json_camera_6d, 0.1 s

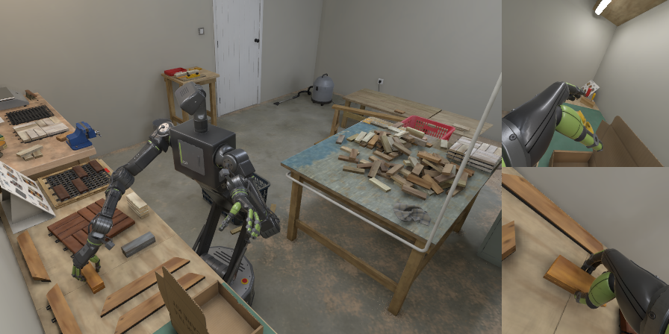R -668 445 1311, -1 85 53, -72 36 -60, 42, tips 15 18 124, 23 74 125, 7 75 125, -10 41 57, -22 41 51. L -49 202 1013, -38 75 -54, -80 2 59, 96, tips 15 12 123, 21 -106 124, 4 -106 125, -13 -107 122, -28 -104 102. Base. Camera 1126, 1 -84 -54
{"right": {"position": [-0.668, 0.445, 1.311], "rotation": [0.699, 0.389, -0.601, -0.715, 0.363, -0.597], "gripper": 0.042, "thumb": [0.015, 0.018, 0.124], "index": [0.023, 0.074, 0.125], "middle": [0.007, 0.075, 0.125], "ring": [-0.010, 0.041, 0.057], "little": [-0.022, 0.041, 0.051]}, "left": {"position": [-0.049, 0.202, 1.013], "rotation": [-0.452, -0.665, -0.594, -0.805, 0.017, 0.593], "gripper": 0.096, "thumb": [0.015, 0.012, 0.123], "index": [0.021, -0.106, 0.124], "middle": [0.004, -0.106, 0.125], "ring": [-0.013, -0.107, 0.122], "little": [-0.028, -0.104, 0.102]}, "base": [0.000, 0.000, 0.000]}

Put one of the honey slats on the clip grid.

{"right": {"position": [-0.668, 0.444, 1.310], "rotation": [0.699, 0.389, -0.601, -0.715, 0.362, -0.598], "gripper": 0.027, "thumb": [0.017, 0.040, 0.119], "index": [0.022, 0.065, 0.123], "middle": [0.006, 0.064, 0.122], "ring": [-0.010, 0.043, 0.056], "little": [-0.021, 0.041, 0.051]}, "left": {"position": [-0.049, 0.202, 1.013], "rotation": [-0.453, -0.665, -0.594, -0.805, 0.018, 0.594], "gripper": 0.096, "thumb": [0.015, 0.012, 0.123], "index": [0.021, -0.106, 0.124], "middle": [0.004, -0.106, 0.125], "ring": [-0.013, -0.107, 0.122], "little": [-0.028, -0.104, 0.102]}, "base": [0.000, 0.000, 0.000]}
